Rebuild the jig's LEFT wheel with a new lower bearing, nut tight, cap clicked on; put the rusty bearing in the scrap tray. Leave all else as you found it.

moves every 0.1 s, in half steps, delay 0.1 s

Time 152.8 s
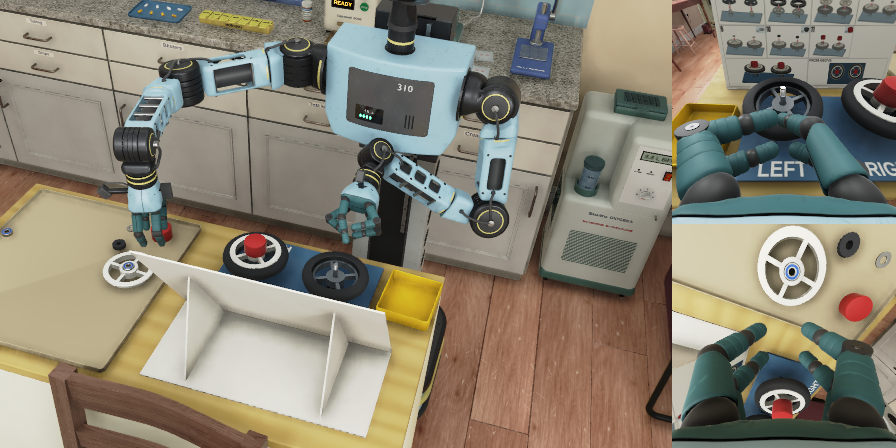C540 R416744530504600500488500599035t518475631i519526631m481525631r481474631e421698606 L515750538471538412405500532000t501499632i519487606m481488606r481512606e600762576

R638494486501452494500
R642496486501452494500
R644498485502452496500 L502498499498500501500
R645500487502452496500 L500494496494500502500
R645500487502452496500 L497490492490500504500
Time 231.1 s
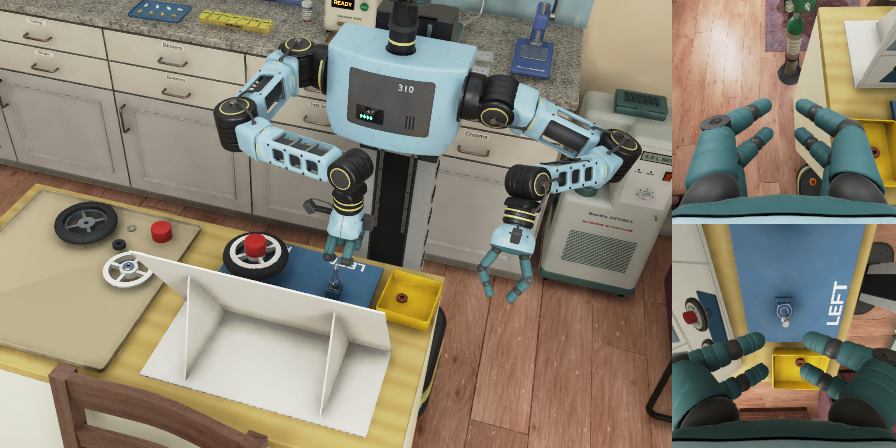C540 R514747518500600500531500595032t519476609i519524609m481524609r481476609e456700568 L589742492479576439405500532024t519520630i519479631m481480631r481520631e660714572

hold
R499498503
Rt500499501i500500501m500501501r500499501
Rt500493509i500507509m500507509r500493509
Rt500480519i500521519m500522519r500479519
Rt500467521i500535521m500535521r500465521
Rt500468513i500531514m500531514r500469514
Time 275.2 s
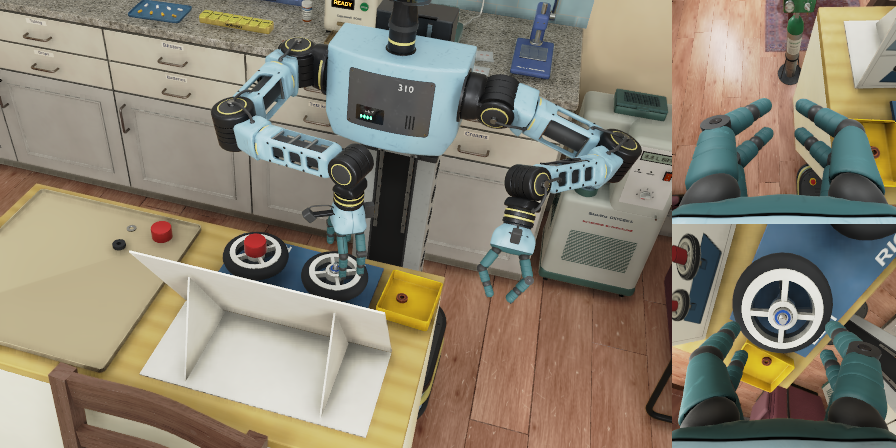C540 R514746521500600501475499597099t519442633i519557634m481557634r481443634e455700569 L589742492479576439405500532024t519520630i519479631m481480631r481520631e660714572

hold
hold
R482500509t500512500i500488500m500489500r500511500
R465500515500502500500
R442500525500506500500t500511500i500488500m500489500r500511500
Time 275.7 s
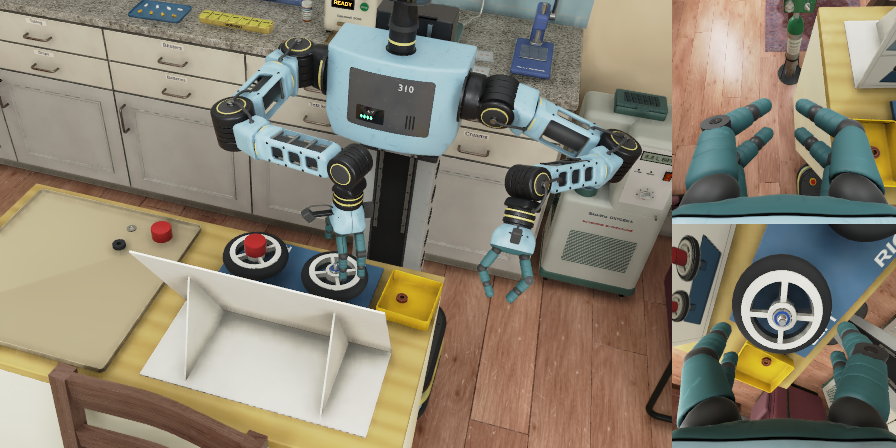C540 R513746522500600501476499597104t519441632i519561632m481561632r481439632e454700569 L589742492479576439405500532024t519520630i519479631m481480631r481520631e660714572

R421498533500508500500t500510499i500489499m500490499r500510499
R399498542500510500500t500511498i500489499m500490500r500510500
R380498550500510500500t500511493i500489493m500489496r500511495
R367500555500512500500t500514485i500487487m500489489r500511489
R361500557500512500500t500515483i500483483m500486485r500515484
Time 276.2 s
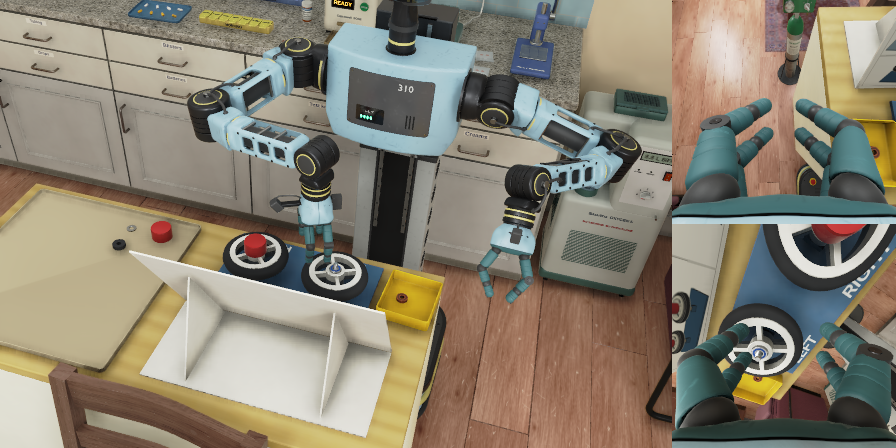C540 R496746529500600500481500598069t519458627i519543628m481545630r481456630e441701578 L589742492479576439405499532024t519520630i519479631m481480631r481520631e660714572

R358500559501514502500t500513486i500486485m500485484r500515484
R358500559501514502500t500509491i500490489m500488487r500512487
R359500561501514502500t500503497i500493493m500491491r500509491
R359500561501512502500t500503498i500498498m500497497r500503497
R358500559501512502500i500498498m500498498r500503498
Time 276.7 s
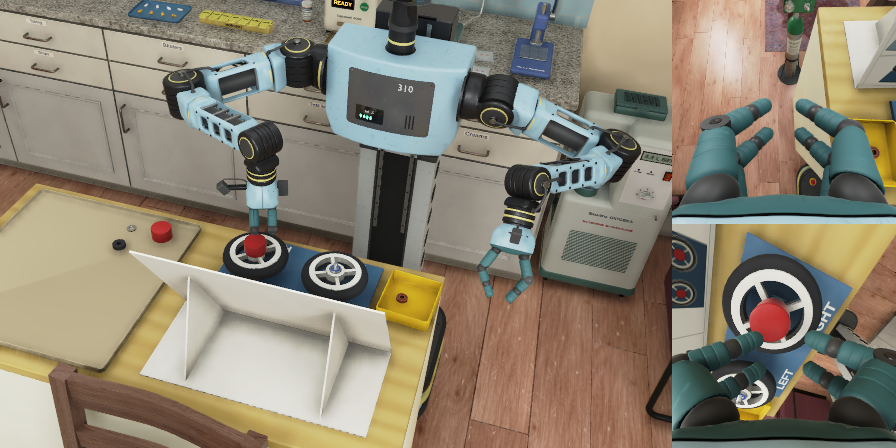C540 R468746540500600499490501600035t519474610i519525610m481526611r481474610e424701599 L589742492479576439405500532024t519520630i519479631m481480631r481520631e660714572

R358500559501514502500i500498499m500497499r500503499
R358500559500514500500t500506497i500490495m500489495r500510495
R359500558500514500500t500502499i500497499m500497499r500502499
R359498558501512502500t500499500i500501500m500501499r500498500
R359498558501512502500m500504501
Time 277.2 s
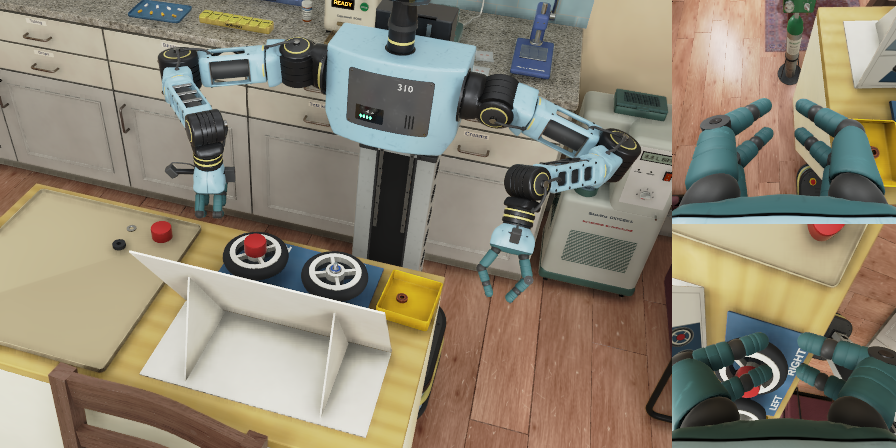C540 R440747551501600499499501600025t519479608i519520608m481520608r481480608e417699622 L589742492479576439405500532024t519520630i519479631m481480631r481520631e660714572

R359502558501514502500r500497501
R360506560501514502500
R362518559501514502500
R367534555501512502500
R380560550501512502500
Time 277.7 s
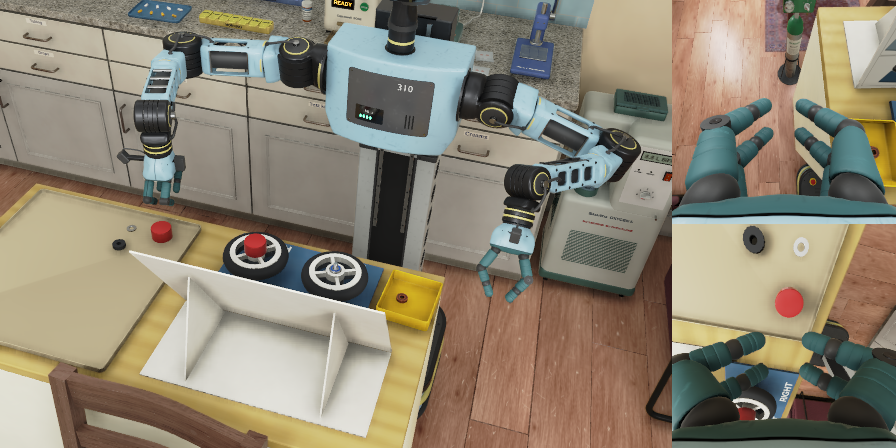C540 R412748562501600500508500600031t519476609i519523609m481523609r481476609e416697637 L589742492479576439405500532024t519520630i519479631m481480631r481520631e660713572

R397584543499510503500
R424600534
R450604522499504503500
R472588513
R490566506
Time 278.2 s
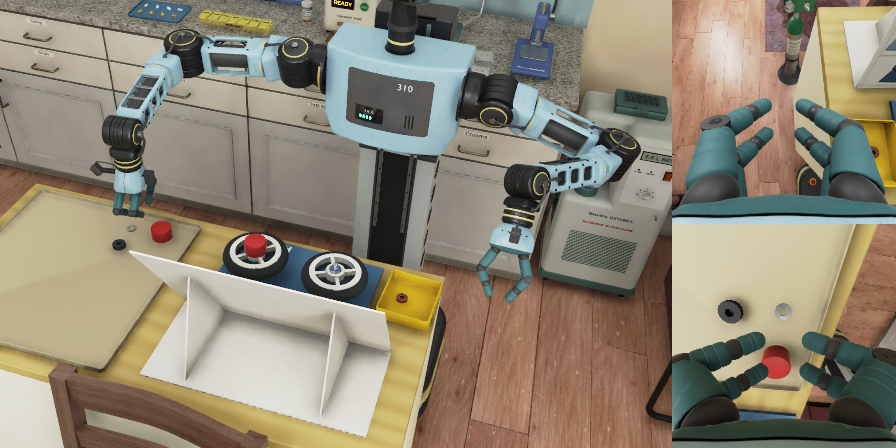C540 R394765569501600500514500599031t519476609i519523609m481524609r481476609e417698641 L589742492479576439405500532024t519520630i519479631m481480631r481520631e660713572

R499538503
hold
hold
hold
hold
hold
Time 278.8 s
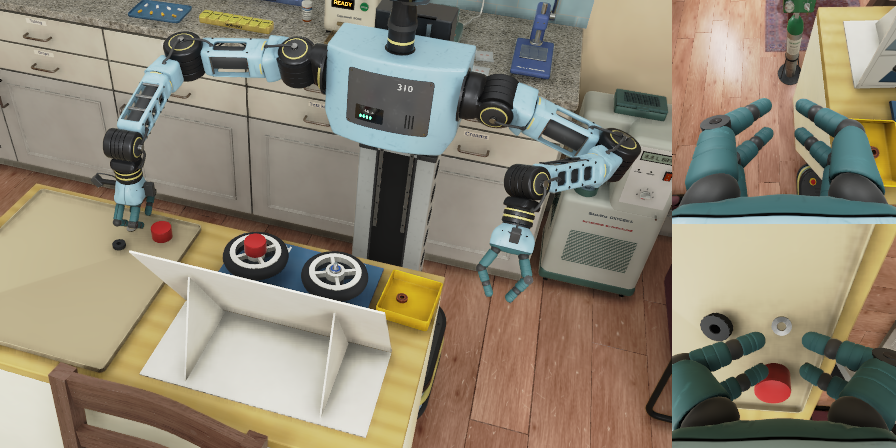C540 R393772569500600500514500599031t519476609i519523609m481524609r481476609e417699640 L589742492479576439405500532024t519520630i519479631m481480631r481520631e660713572

hold
R502498499
hold
hold
R503498501
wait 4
R501504502
R501508502
R502510499
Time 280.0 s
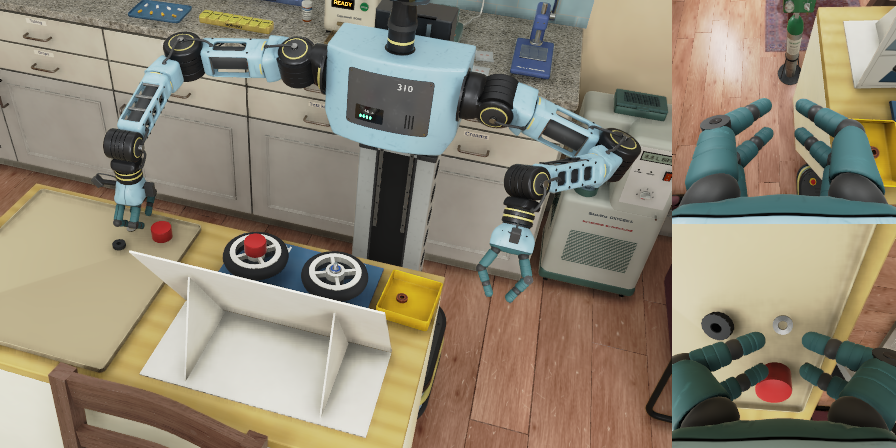C540 R394772569500600500514500599031t519476609i519523609m481524609r481476609e417699640 L589742492479576439405500532024t519520630i519479631m481480631r481520631e660713572

R502512499
R502512499
R501514502
R501514502
R501514502
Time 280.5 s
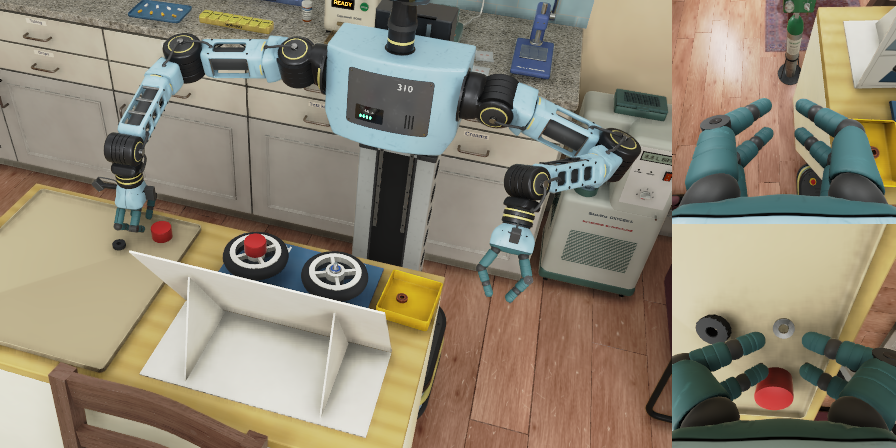C540 R394774569500600500514500599031t519476609i519523609m481524609r481476609e417700639 L589742492479576439405500532024t519520630i519479631m481480631r481520631e660713572

R501514502500502500500
R501514502
R501514502
R501514502
R501512502
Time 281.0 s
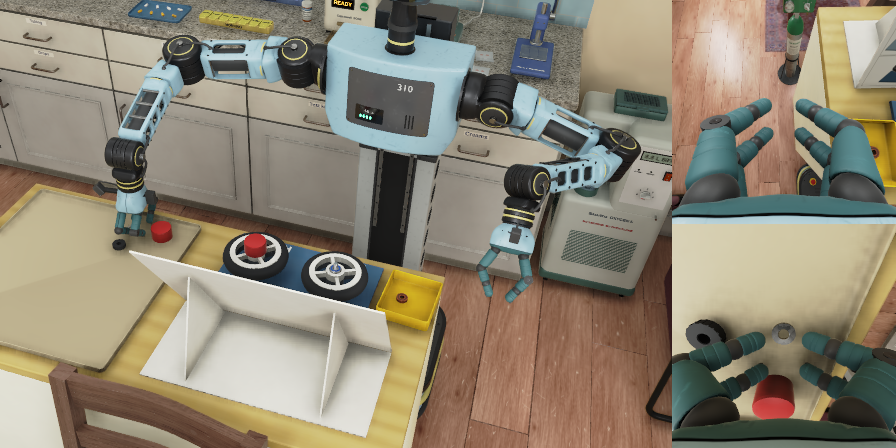C540 R394778569500600500515500599031t519476609i519523609m481524609r481476609e417701639 L589742492479576439405500532024t519520630i519479631m481480631r481520631e660713572

R501512502
R501498502
hold
Ri500501501m500501501
hold
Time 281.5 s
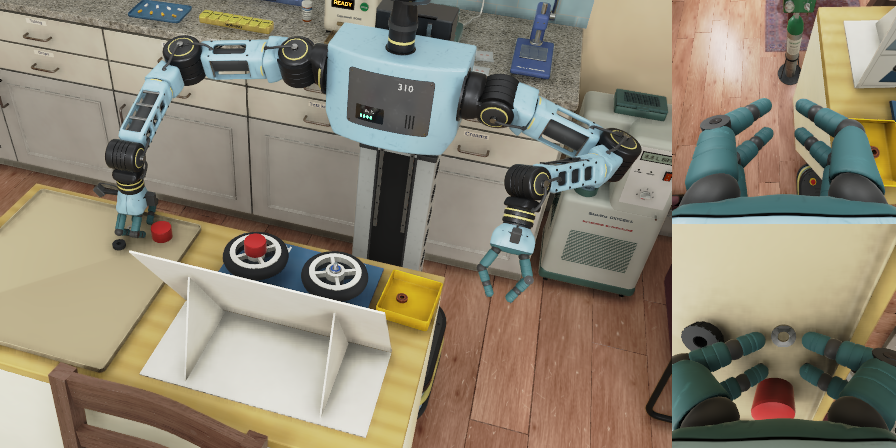C540 R394778569500600500515500599031t519476609i519523609m481524609r481476609e417701638 L589742492479576439405500532024t519520630i519479631m481480631r481520631e660713572

Rt500499501
hold
Rt500505500i500495500m500495500r500505500
R501500502
Rt500505500i500495500m500495500r500505500
Rt500505500i500495500m500495500r500505500
Rt500505500i500495500m500495500r500505500
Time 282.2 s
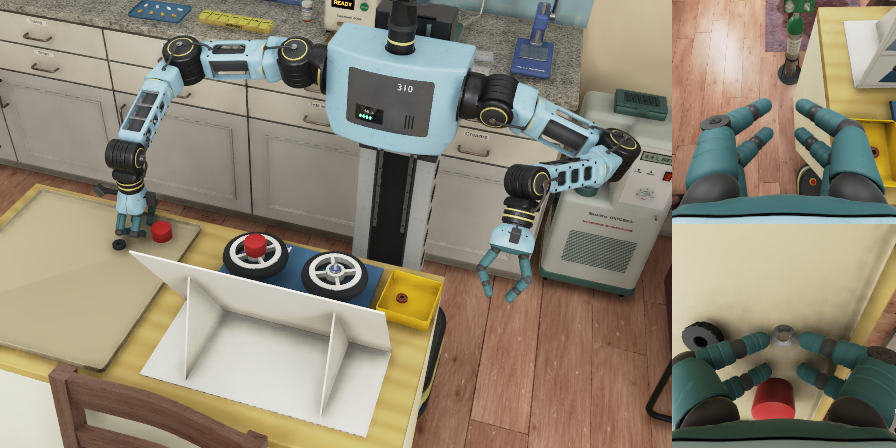C540 R394778569500600500515500599023t519481609i519520609m481520609r481480609e417701638 L589742492479576439405500532024t519520630i519479631m481480631r481520631e660713572

Rt500505500i500495500m500495500r500505500
R501502502t500505500i500495500m500495500r500505500
Rt500505500i500495500m500495500r500505500
Rt500501500i500501500m500495500r500505500
R501502502t500500499m500495500r500505500
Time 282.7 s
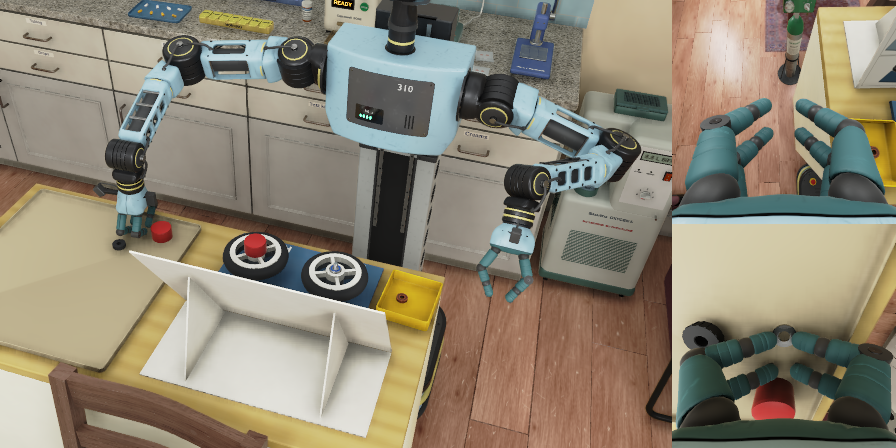C540 R394778569500600500515500599012t519486610i519514609m481513609r481487609e417701638 L589742492479576439405500532024t519520630i519479631m481480631r481520631e660713572

Rm500495500r500505500
R502500503m500495500r500505500
Rm500497500r500503500
R501500502t500501499i500498499m500499498r500501498
Rt500502499i500497499m500499498r500501498
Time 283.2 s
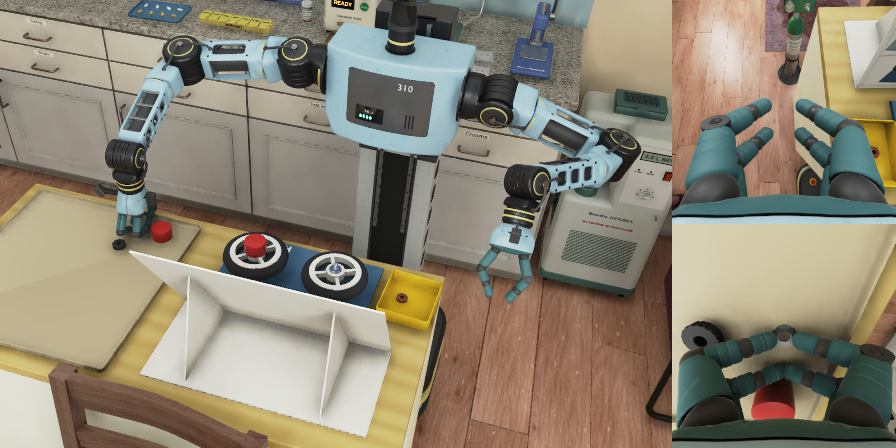C540 R394778569500600500515500599013t519486609i519515609m481507609r481493609e417701638 L589742492479576439405500532024t519520630i519479631m481480631r481520631e660713572

hold
R501502502t500502500
hold
hold
R501500502
hold
R501502502
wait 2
R501488502
R501474502
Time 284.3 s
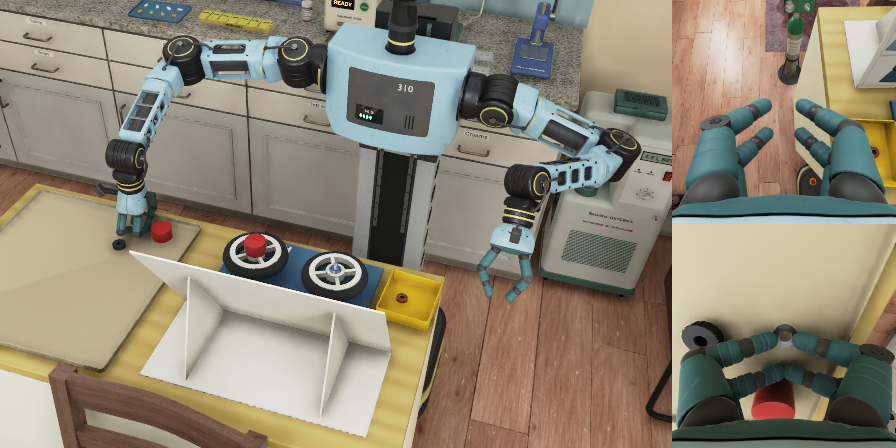C540 R394778569500600500515500599012t519487609i519515609m481507608r481493608e417701638 L589742492479576439405500532024t519520630i519479631m481480631r481520631e660713572

R503446501
R509420499
R524396492
R541382486
R565386476
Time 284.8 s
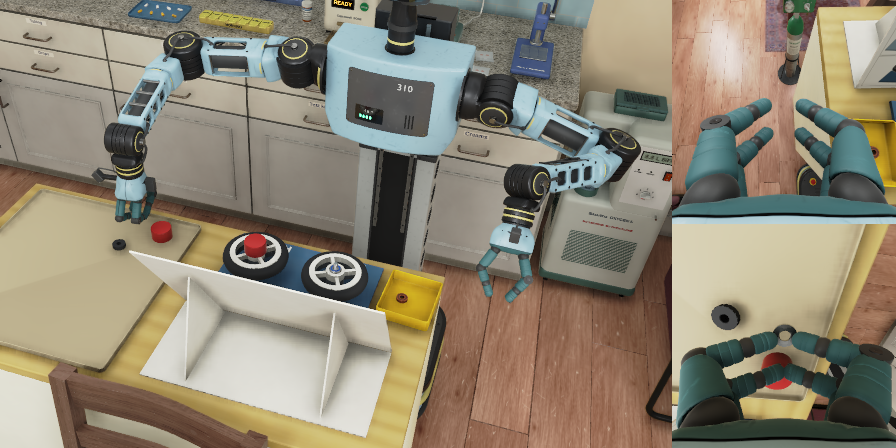C540 R395765568500600500515500599012t519487609i519515609m481507608r481493608e417699641 L589742492479576439405500532024t519520630i519479631m481480631r481520631e660713572

R587398466
R608420458
R621442452
R631466448
R636482445
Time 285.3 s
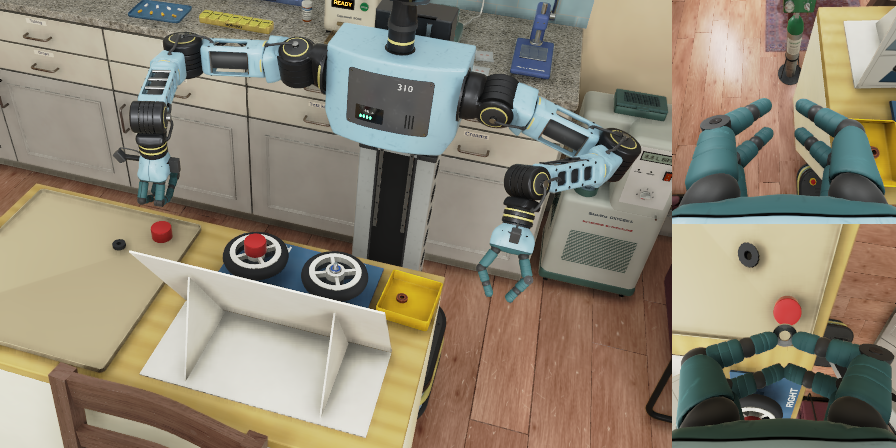C540 R414748560499600500515500599012t519487609i519515609m481507608r481493608e417697638 L589742492479576439405500532024t519520630i519479631m481480631r481520631e660713572

R638492446
R638496446e504516417
R638498446e509514409
R637498447
R637498447
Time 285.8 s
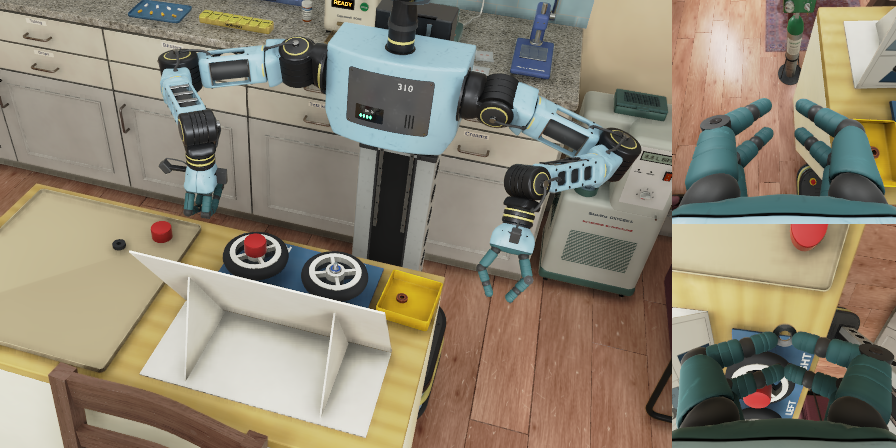C540 R441747549500600500515500599012t519487609i519515609m481507608r481493608e417701623 L589742492479576439405500532024t519520630i519479631m481480631r481520631e660713572

R637498447
R638500449
R637500447
R637498447
R637498447
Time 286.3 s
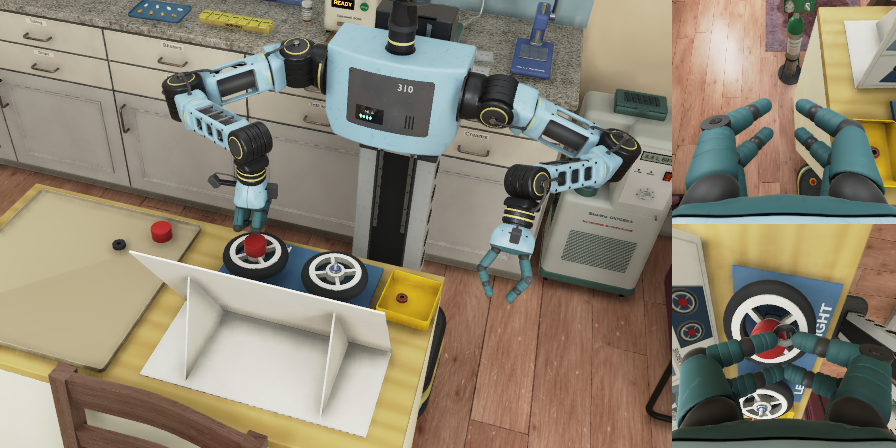C540 R468747538500600501515499599012t519487609i519515609m481507608r481493608e423704602 L589742492479576439405500532024t519520630i519479631m481480631r481520631e660713572

R637498447
R637500447
R635506448
R633512449
R622520454
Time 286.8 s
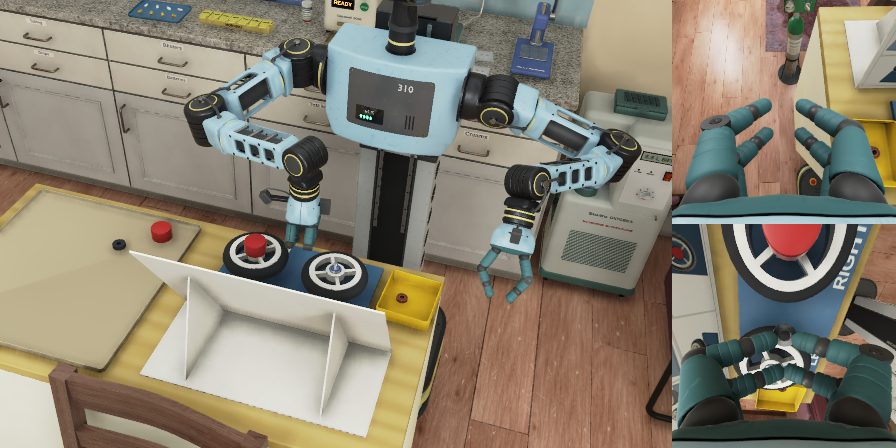C540 R495747527499600501515499599012t519487609i519515609m481507608r481493608e439705581 L589742492479576439405500531024t519520630i519479631m481480631r481520631e660713572

R606524459
R581522470
R555516479
R529510489
hold
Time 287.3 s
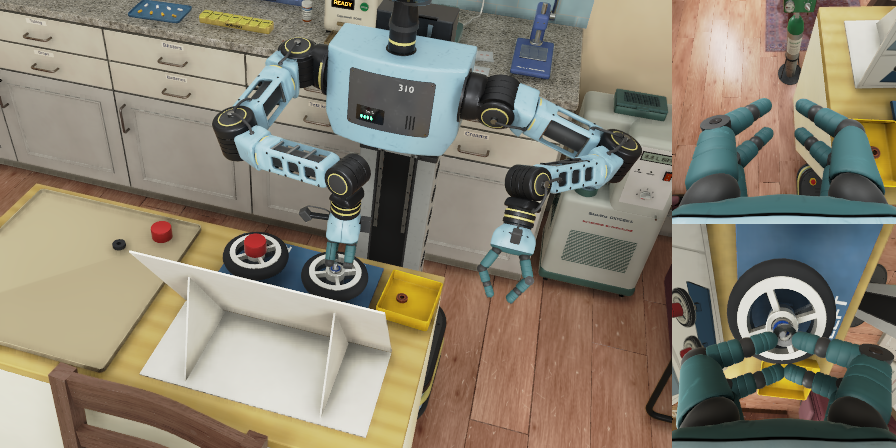C540 R513751520499600501515499599012t519487609i519515609m481507608r481493608e455706569 L589742492479576439405500532024t519520630i519479631m481480631r481520631e660713572

R503502501
hold
R499500503499500498500
hold
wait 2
R497502502
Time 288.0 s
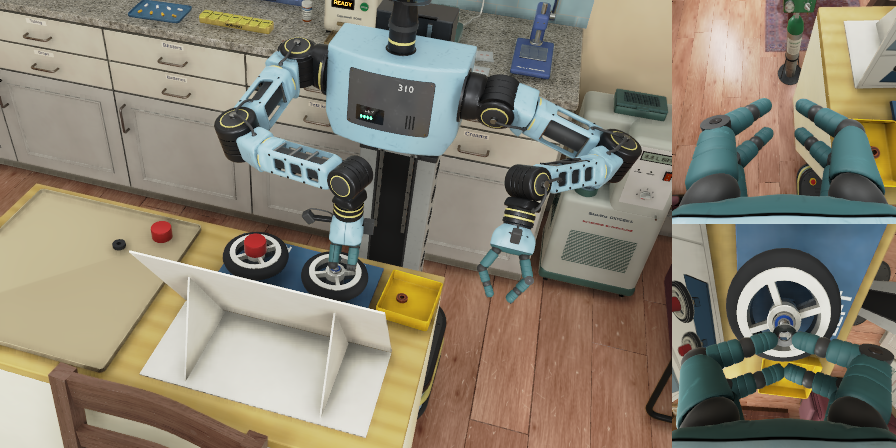C540 R514752519500600500515500599012t519487609i519515609m481507608r481493608e457707569 L589742492479576439405500532024t519520630i519479631m481480631r481520631e660714572

R496506500
R496510500
R498514501
R499514503
R499514503
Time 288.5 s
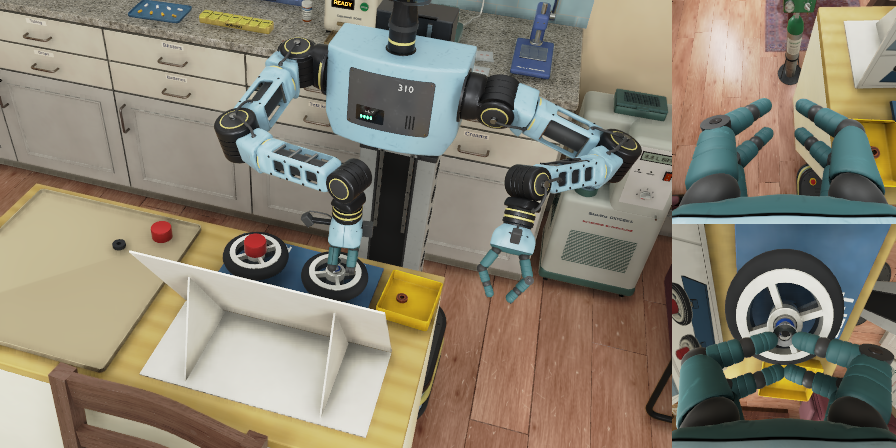C540 R514754519500600500515500599012t519487609i519515609m481507608r481493608e456707569 L589742492479576439405500532024t519520630i519479631m481480631r481520631e660714572

R499514503
R499514503
R499514503
R499514503
hold
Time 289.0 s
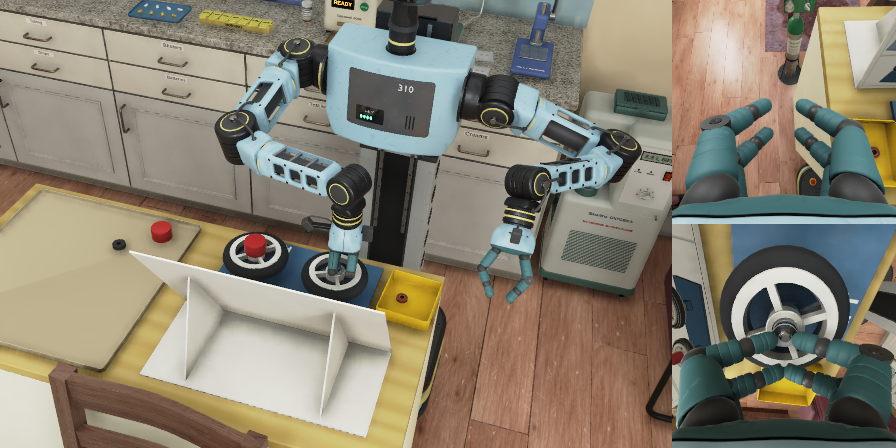C540 R514756519500600500515500599012t519487609i519515609m481507608r481493608e456708569 L589742492479576439405500532024t519520630i519479631m481480631r481520631e660714572

R498508504
R498506504
R499506503
R498504501
R499498503
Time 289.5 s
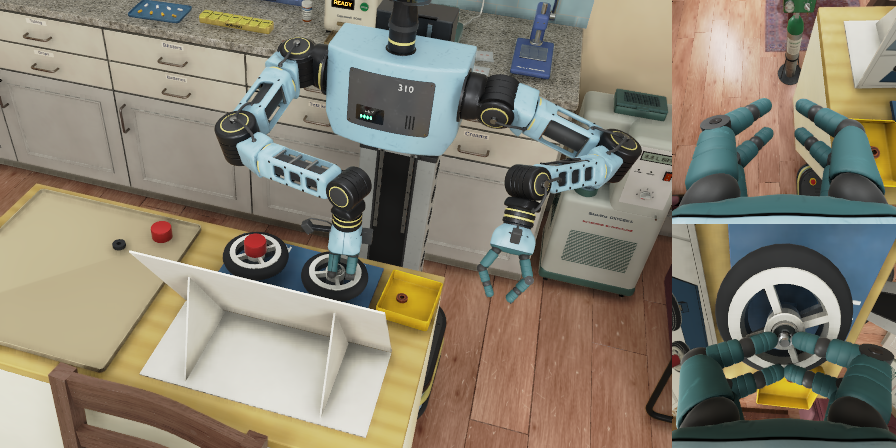C540 R514758519500600500515500599012t519487609i519515609m481507608r481493608e456709570 L589742492479576439405500532024t519520630i519479631m481480631r481520631e660714572

hold
hold
hold
hold
hold
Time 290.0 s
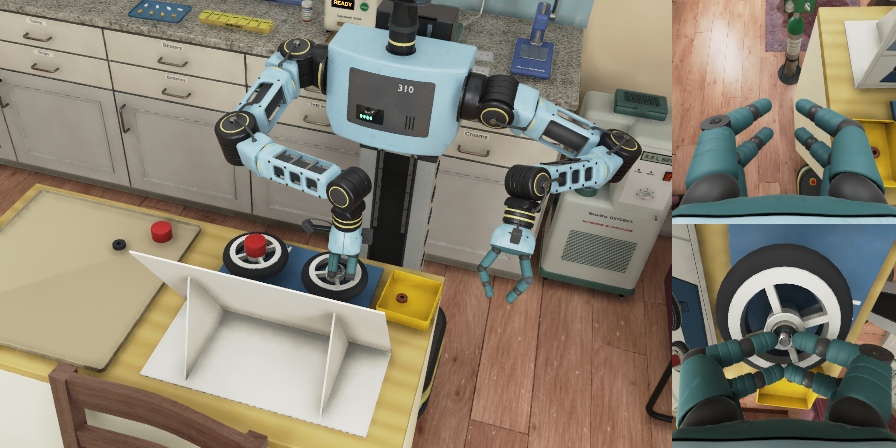C540 R514758519500600500515500599012t519487609i519515609m481507608r481493608e456709570 L589742492479576439405500532024t519520630i519479631m481480631r481520631e660714572

R498500501i500498499
Rt500501500i500499500
Rt500499500i500501500m500501500r500499500
Rt500497500i500503500m500503500r500497500
Rt500494500i500505500m500505500r500495500
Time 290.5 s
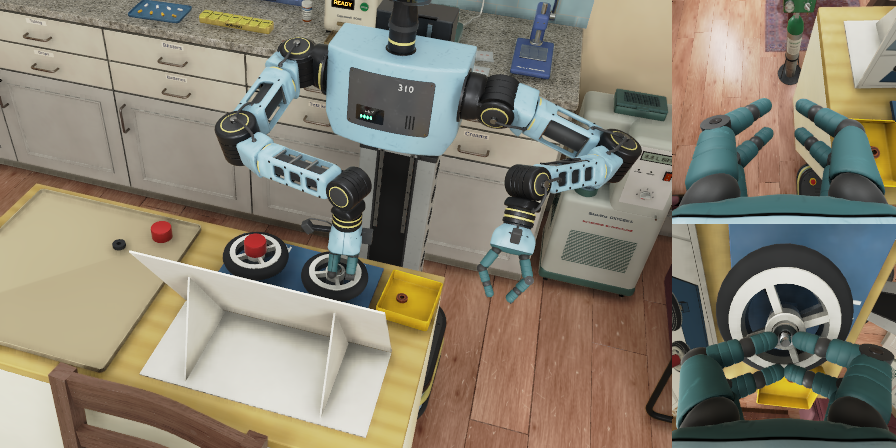C540 R514758519500600500515500599012t519487609i519515609m481507608r481493608e456709570 L589742492479576439405500532024t519520630i519479631m481480631r481520631e660714572

Rt500492500i500509500m500513500r500487500
Ri500505500r500488501
R499496503i500502500m500509501
R499488503
R499476503r500498500
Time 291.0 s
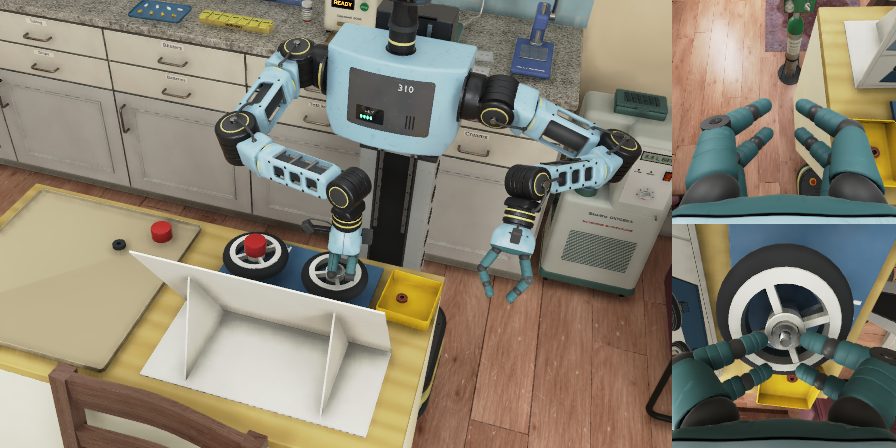C540 R514758519500600500515500599027t519478609i519522609m481520609r481480609e456709570 L589742492479576439405500532024t519520630i519479631m481480631r481520631e660714572

R498456504m500501500
R498442504m500501500
R498442504
R499452503
R499470503
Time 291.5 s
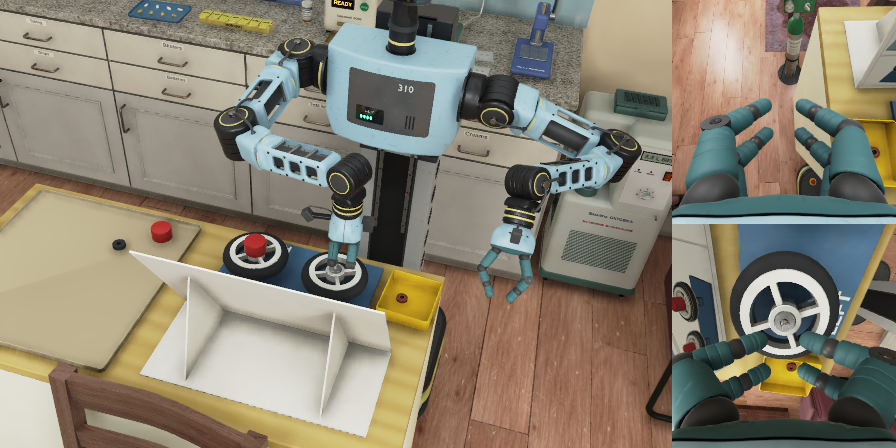C540 R514749519501600500515500599027t519478609i519522609m481521609r481479609e456706569 L589742492479576439405500532024t519520630i519479631m481480631r481520631e660714572

hold
hold
hold
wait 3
R496500505
hold
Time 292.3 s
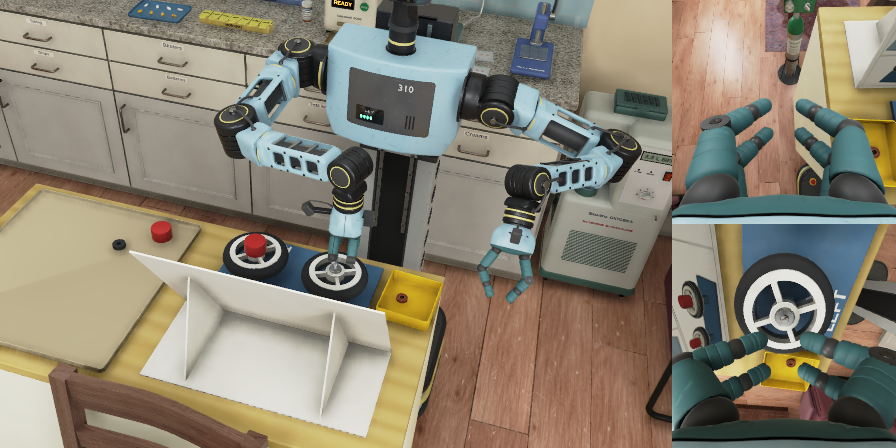C540 R514746519500600500515500599027t519478609i519522609m481521609r481479609e457704569 L589742492479576439405500532024t519520630i519479631m481480631r481520631e660714572

hold
hold
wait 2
Rt500495507i500505507m500505507r500495507
Rt500482518i500519518m500519518r500481518
Rt500468521i500535521m500535521r500465521
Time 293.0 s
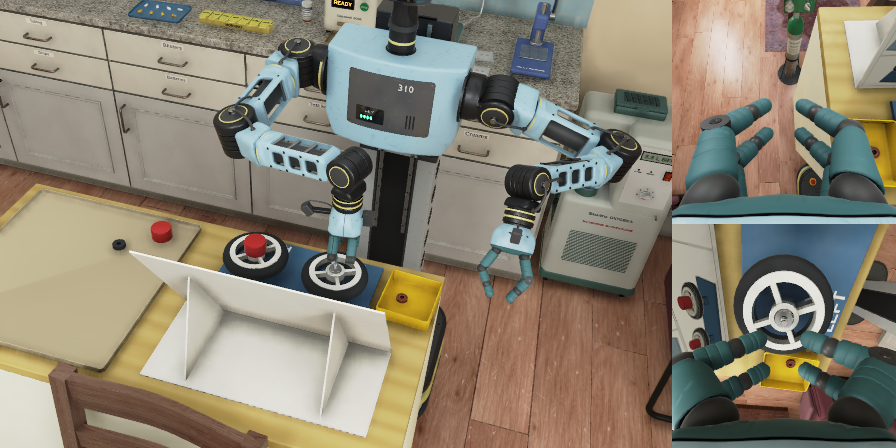C540 R514747519500600500515500599032t519475613i519524612m481524613r481476612e456704569 L589742492479576439405500532024t519520630i519479631m481480631r481520631e660714572

Rt500464514i500535516m500535516r500465516
Ri500529506m500529506r500471506
Rt500486500r500484501
hold
hold
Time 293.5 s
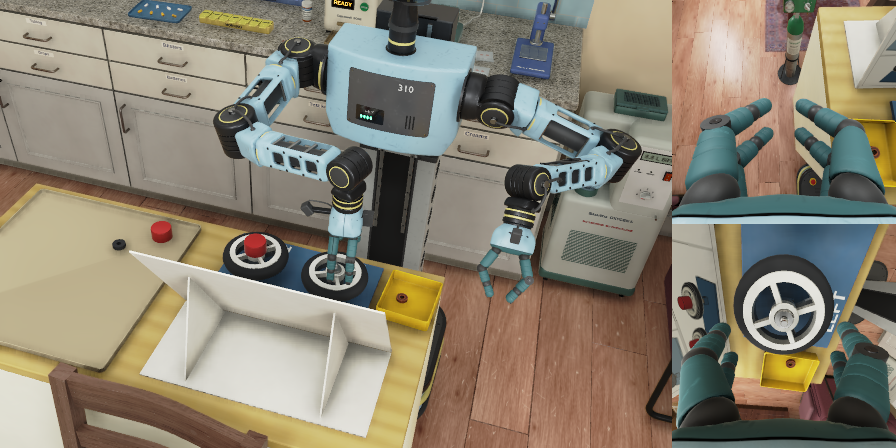C540 R514747519500600500515500599112t519435631i519565631m481565631r481435631e456704569 L589742492479576439405500532024t519520630i519479631m481480631r481520631e660714572

R489496505500498500500t500506500i500493500m500494500r500507500
R475494509500494500500t500513500i500487500m500488500r500512500
R449490516500490500500t500512500m500488500r500512500
R423486525500484500500t500511500i500489500m500489500r500511500
R395484533500480500500t500512500i500489500m500489500r500511500
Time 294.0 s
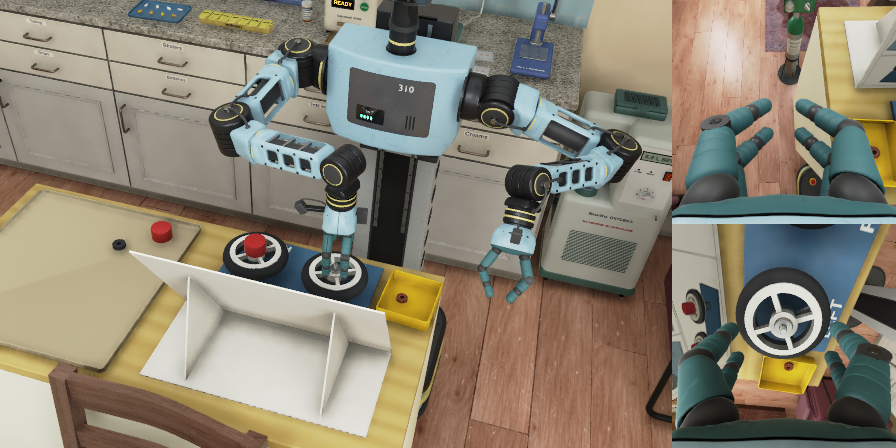C540 R509746520500600500512500599092t519446631i519555631m481555631r481445631e454704570 L589742492479576439405500532024t519520630i519479631m481480631r481520631e660714572

R375486538500476500500t500512500i500488500m500489500r500511500
R364490543500472500500t500512500i500489500m500489500r500511500
R360494544500472500500t500512500i500489500m500489500r500511500
R358496545501470502500t500512500i500488500m500489500r500511500
R355498544501470502500t500511500i500488500m500488500r500511500
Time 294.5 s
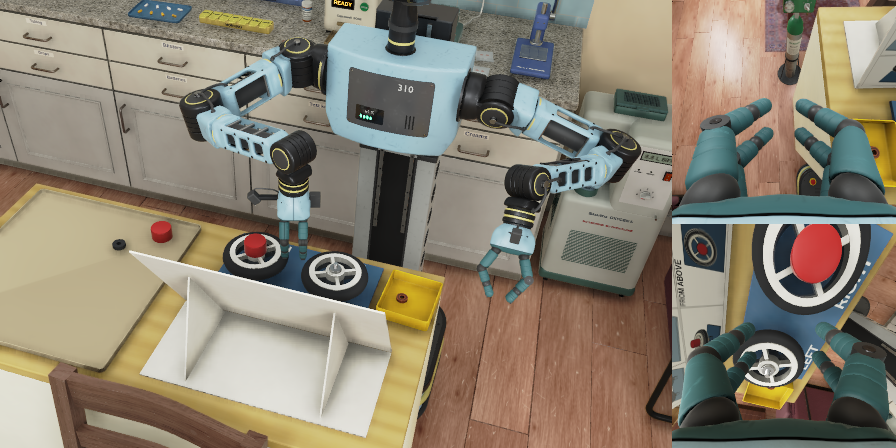C540 R485744528501600500494501600059t519464631i519539631m481540631r481461631e436704583 L589742492479576439405500532024t519520630i519479631m481480631r481520631e660714572

R355498544501470502500t500505500i500490500m500489500r500511500
R355500544501472502500t500503500i500495500m500495500r500505500
R358500545501472502500i500499500
R358500545501472502500t500505499i500495499m500495499r500505499
R358498545500472500500t500501500i500499500m500499500r500501500
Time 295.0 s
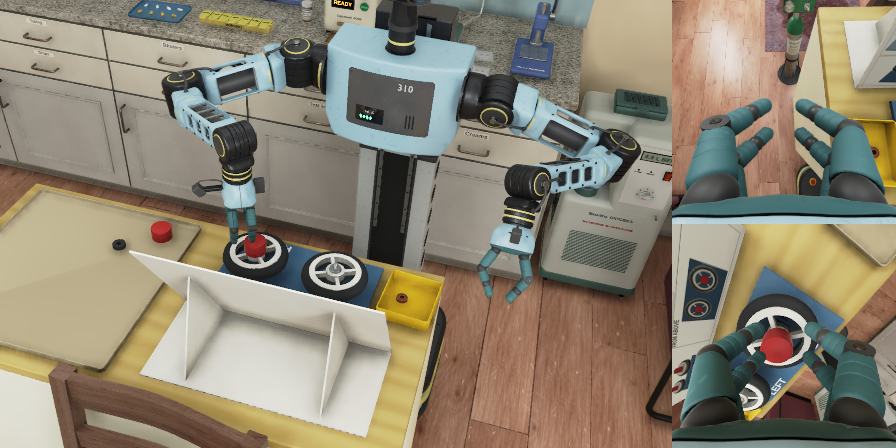C540 R456744536501600500474500597041t519472631i519529631m481530631r481470632e423703601 L589742492479576439405500532024t519520630i519479631m481480631r481520631e660714572

R358500545500472500500i500498500m500498500r500502500
R358500545499472503500
R357500543499470503500
R357500543499470503500
R358502545501470502500
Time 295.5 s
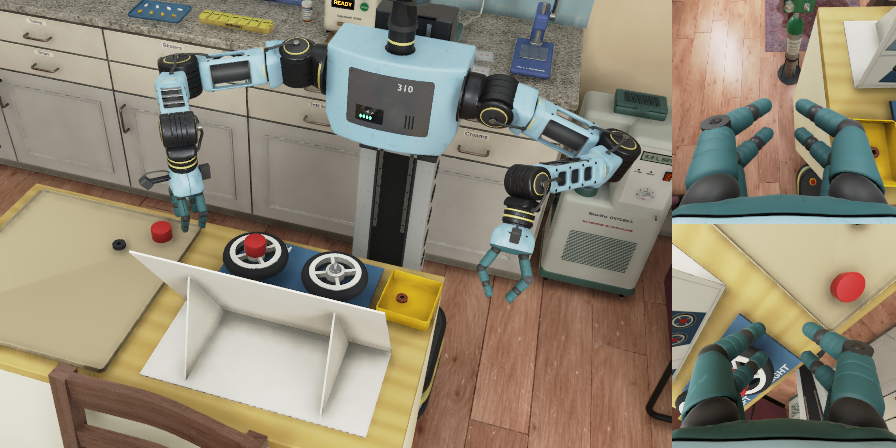C540 R428744544501600500456501590037t519473631i519527631m481527631r481473631e417701618 L589742492479576439405500532024t519520630i519479631m481480631r481520631e660714572

R360508544501472502500
R362518544501472502500
R367536541499474503500
R380556538498476501500
R405576529499480503500
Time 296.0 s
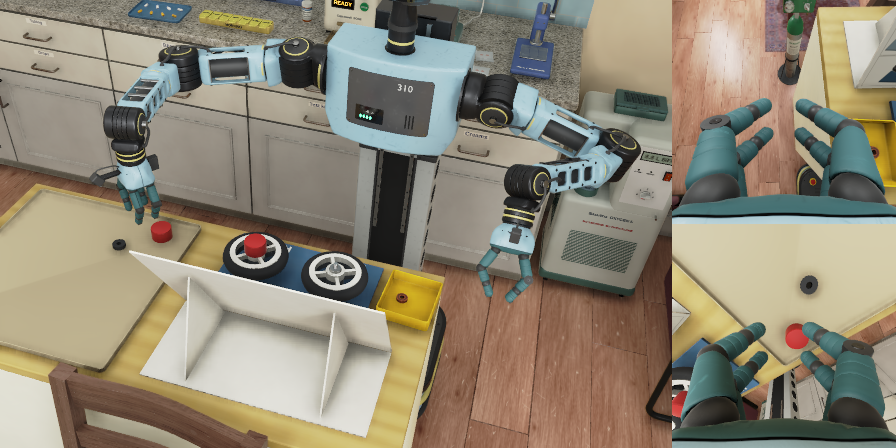C540 R400747552501600500440500580037t519473631i519527631m481527631r481473631e416700626 L589742492479576439405500532024t519520630i519479631m481480631r481520631e660714572

R433584521499486503500
R461576513499492503500
R483558506
R495534503
hold
